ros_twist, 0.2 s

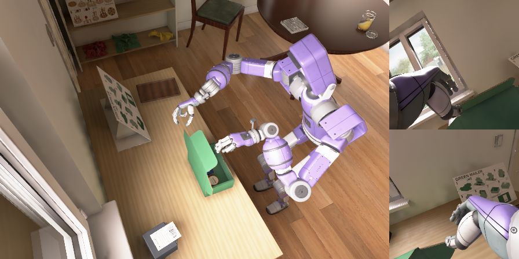R 663 -190 235, 40 57 -72, 81 -59 -1, 35, tips 15 22 124, 24 72 125, 6 72 125, -10 40 66. L 573 57 301, 71 -4 -71, -71 -6 -70, 33, tips 15 -24 124, 24 -72 125, 6 -73 125, -10 -41 62. Base. Camera 969 649 1377, -24 -55 -80, -93 37 3

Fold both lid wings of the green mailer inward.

right_twist: {linear: {x: 0.000, y: 0.000, z: 0.000}, angular: {x: 0.00, y: 0.00, z: 0.00}}
right_gripper: {position: 0.036}
right_thumb: {thumb_x: 0.000, thumb_y: 0.000, thumb_z: 0.000}
right_index: {index_x: 0.000, index_y: 0.000, index_z: 0.000}
right_middle: {middle_x: 0.000, middle_y: 0.000, middle_z: 0.000}
right_ring: {ring_x: 0.000, ring_y: 0.000, ring_z: 0.000}
left_twist: {linear: {x: -0.001, y: 0.206, z: -0.006}, angular: {x: -0.78, y: 0.48, z: 0.17}}
left_gripper: {position: 0.035}
left_thumb: {thumb_x: 0.000, thumb_y: 0.000, thumb_z: 0.000}
left_index: {index_x: 0.000, index_y: 0.000, index_z: 0.000}
left_middle: {middle_x: 0.000, middle_y: 0.000, middle_z: 0.000}
left_ring: {ring_x: 0.000, ring_y: 0.003, ring_z: 0.007}
cmd_vel: {linear: {x: 0.000, y: 0.000}, angular: {z: 0.00}}
